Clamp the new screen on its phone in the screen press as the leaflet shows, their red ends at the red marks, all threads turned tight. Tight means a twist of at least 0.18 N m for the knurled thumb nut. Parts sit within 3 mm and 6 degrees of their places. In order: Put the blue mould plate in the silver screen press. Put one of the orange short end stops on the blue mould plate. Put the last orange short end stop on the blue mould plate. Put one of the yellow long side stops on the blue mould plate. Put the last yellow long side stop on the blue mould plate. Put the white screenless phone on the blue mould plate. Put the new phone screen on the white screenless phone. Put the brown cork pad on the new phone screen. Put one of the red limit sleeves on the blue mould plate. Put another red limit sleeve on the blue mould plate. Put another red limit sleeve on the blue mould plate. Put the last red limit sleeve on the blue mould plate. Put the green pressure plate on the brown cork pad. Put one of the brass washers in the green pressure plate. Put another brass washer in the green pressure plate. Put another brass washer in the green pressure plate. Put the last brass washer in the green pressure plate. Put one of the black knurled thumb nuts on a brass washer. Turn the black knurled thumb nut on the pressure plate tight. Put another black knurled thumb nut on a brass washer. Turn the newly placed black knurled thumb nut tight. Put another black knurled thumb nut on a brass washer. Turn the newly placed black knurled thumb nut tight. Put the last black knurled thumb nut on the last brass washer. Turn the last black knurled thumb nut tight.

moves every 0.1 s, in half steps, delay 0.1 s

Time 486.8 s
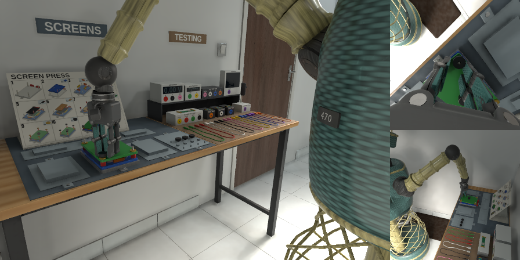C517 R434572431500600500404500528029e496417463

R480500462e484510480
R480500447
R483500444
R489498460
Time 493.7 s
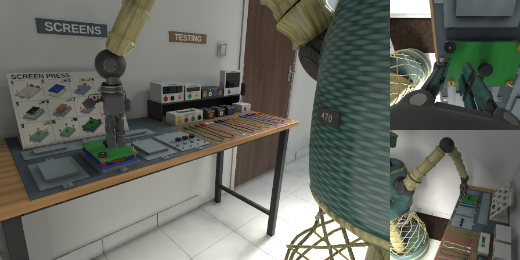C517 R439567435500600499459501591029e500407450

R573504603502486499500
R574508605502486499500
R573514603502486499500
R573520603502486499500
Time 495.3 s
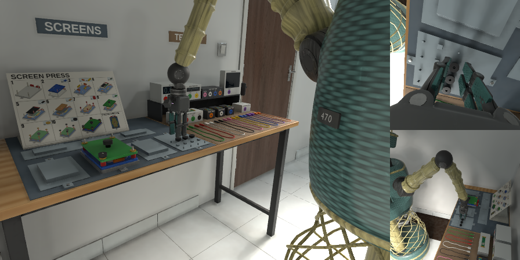C517 R484577497500600500434500575029e533409496

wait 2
R502506499
R503514497
R502522499
R502522499
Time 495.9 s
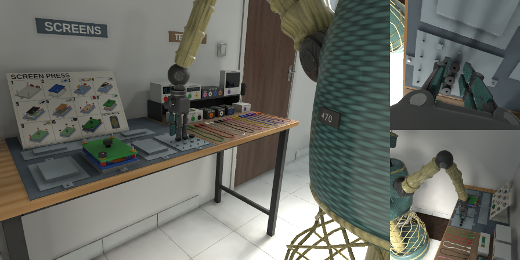C517 R484578497500600500434500575029e531410495

R502518499
R500510497
hold
R502500499
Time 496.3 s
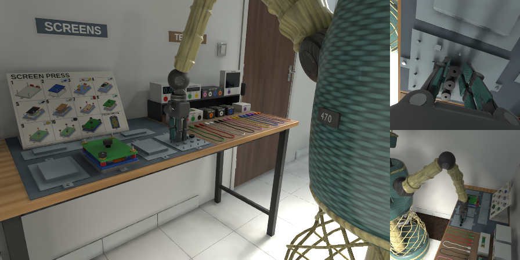C517 R484582497500600500434500575029e527412495

hold
hold
R500498500499502498470
hold
R500500500500500500500
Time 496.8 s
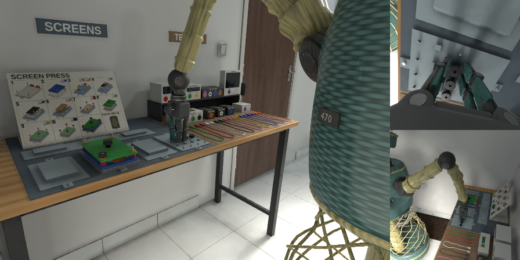C517 R484583497500600500434500575029e527413496

hold
R500498497
R497486497500498500500
R491472495500490500500
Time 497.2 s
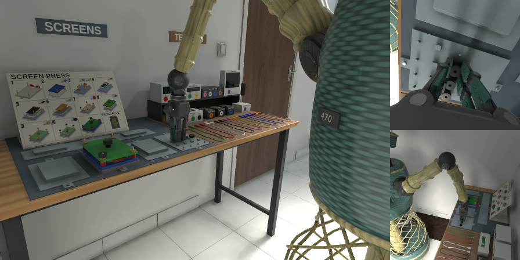C517 R484582496501600500434501575020e528412496

R461464483500466500500
R426464469500440503500
R406472460500422500500
R395476456500412500500e496548547
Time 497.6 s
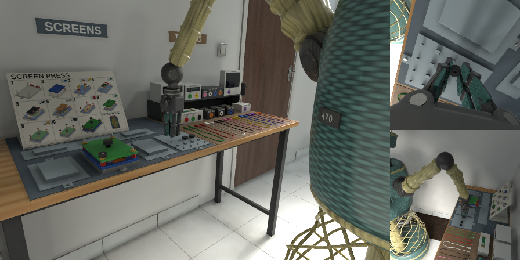C517 R476576493500600500417500556020e532412498

R394478455498410501500
R395476453498410501500
R395476453498410501500
R398478456500412503500
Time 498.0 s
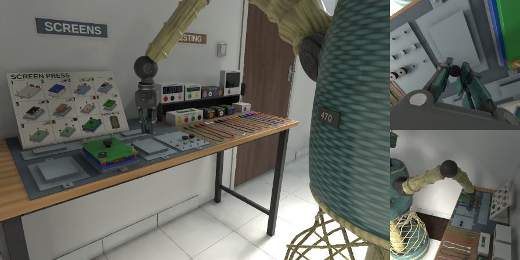C517 R453570484501600500400501491020e529423507

R409482460500422503500
R420486464498432501500e461544503
R435494470498444501500e464540500
R451504478498456501500e469530497
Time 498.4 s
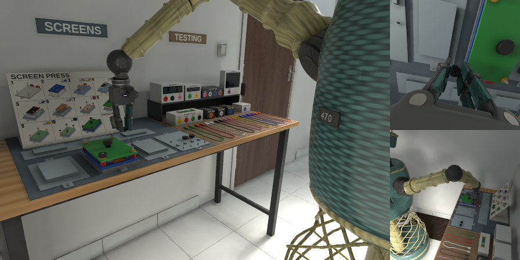C517 R432566476501600500423501436020e519434508

R469506484500470503500e478520495
R482504491501484502500
R493502495500492500500
hold
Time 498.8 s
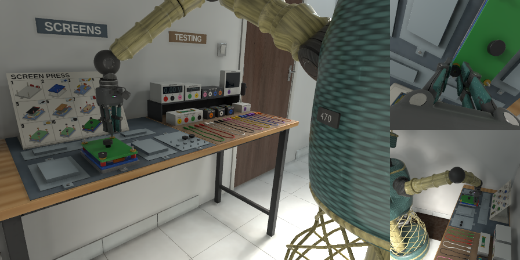C517 R424567473501600500440501420020e514438507

hold
hold
R500498497
hold
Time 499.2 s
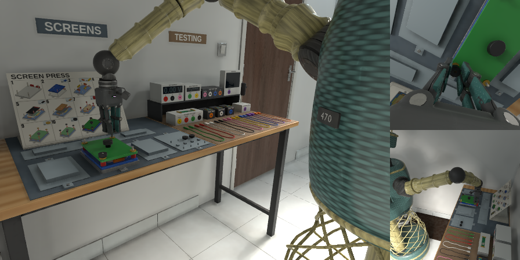C517 R424568472501600500442500419020e514439507

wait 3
R502500499
R502504499
R502508499
R500510500
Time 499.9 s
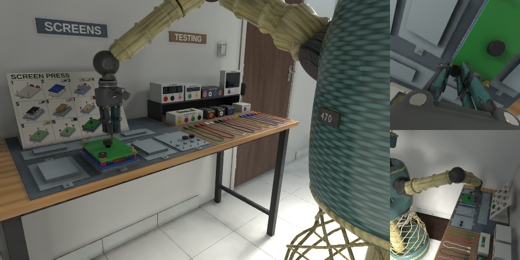C517 R424568472501600500442501419020e514439507

R499510498
R500508497
R502506499
R502504499
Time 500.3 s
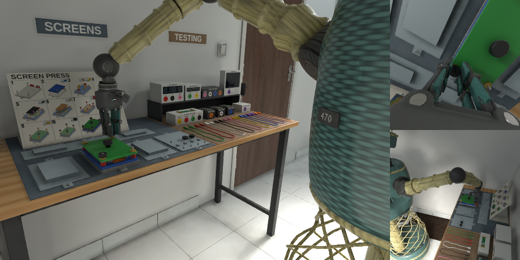C517 R424570472501600500442501419020e512440507

hold
hold
R502502499500546500500
R502502499500594500500
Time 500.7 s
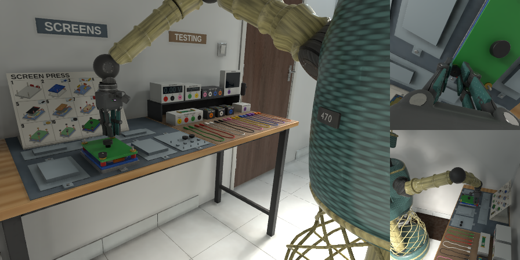C517 R424571472501600500438500422020e512440507

R502502499501612502500e481460454
R502502499500614500500
R502502499500614500500
R502502499502618499500
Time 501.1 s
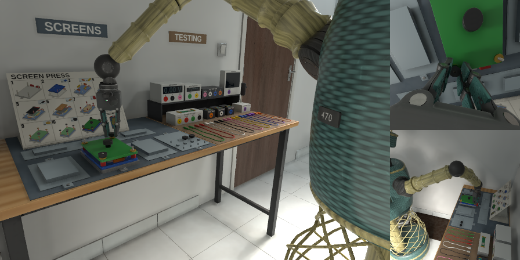C517 R424571472500600499400500493020e509432498

R502502499502616499500
R502502499502610499500
R502502499502570499500
R502502499502528499500
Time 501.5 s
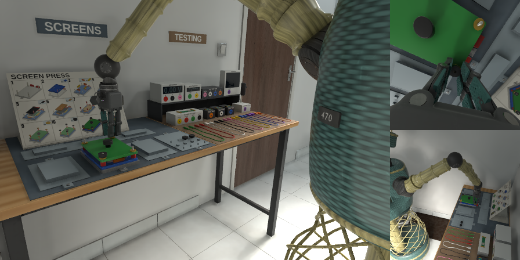C517 R424571472500600499427500568020e503423483

hold
hold
R500500500500500500500
hold
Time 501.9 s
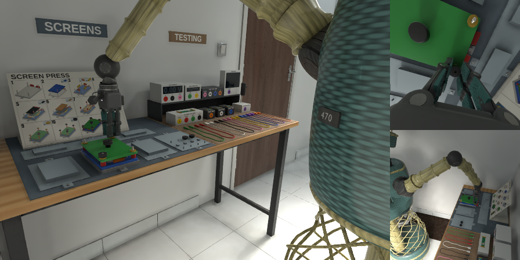C517 R424571472500600500431500573020e502422480

hold
hold
R500500500500500500500
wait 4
R500500500500500500510
R500500500500500500509
hold
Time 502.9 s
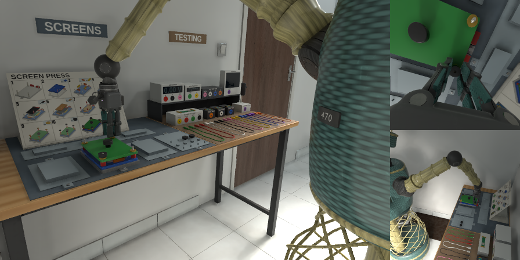C517 R424571472500600500432500573022e502422480

hold
R498500501
R494504505500498500500
R485506497
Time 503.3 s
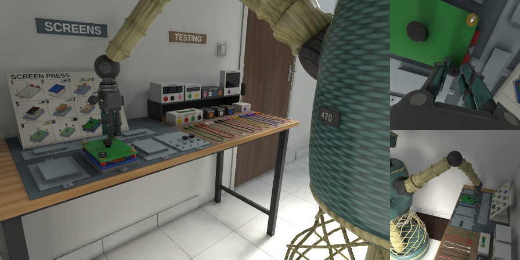C517 R424571473500600500432500573029e502422480

R474504477
R474500467
R491500473
R517500492
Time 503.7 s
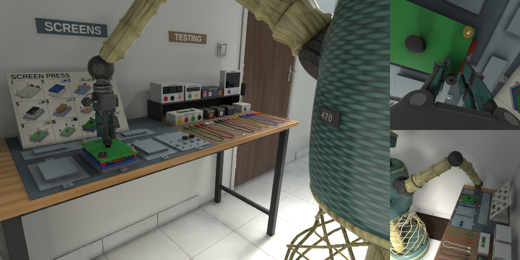C517 R420572469500600499431501573029e499424478

R535498515
R544498532
R546498538500500497500
R529498533
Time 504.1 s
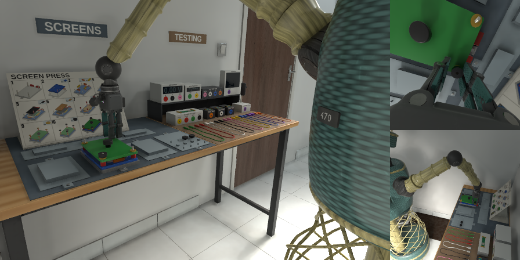C517 R426572473499600500431500572031e501421479

R510498522
R487498506
R466500484
R458500467
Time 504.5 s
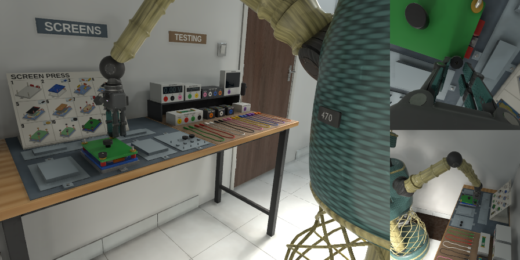C517 R427572476500600500431500572030e503422482

R456498461
R471498464
R493498475
R515498493
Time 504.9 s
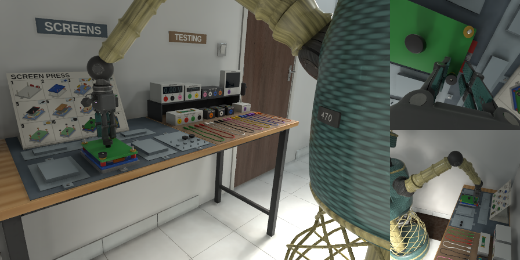C517 R419572468501600500431501572029e498424477

R534498514
R542498530
R546500538e532492536
R529498533
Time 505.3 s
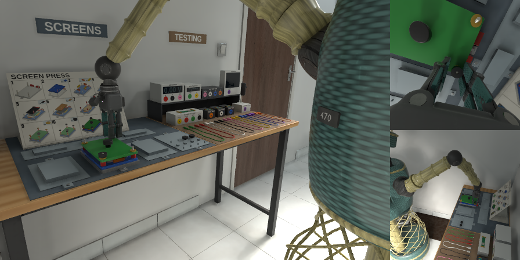C517 R425572472500600500431500572031e501421478

R512498524
R487498506
R466500484
R458500467
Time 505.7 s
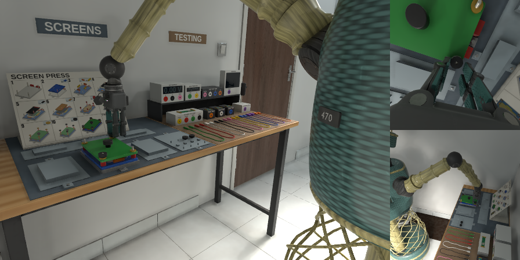C517 R427572476500600500431500572030e504422483

R456500461
R471500464
R491498473
R517498492
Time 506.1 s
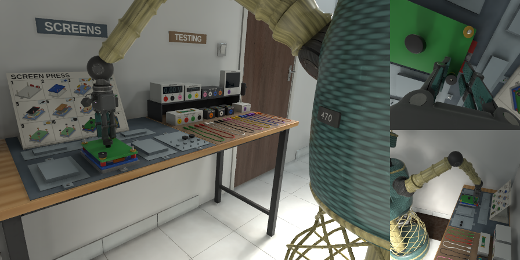C517 R419572468501600500431501572029e498424477

R534498516
R544498532
R546500538
R529498533
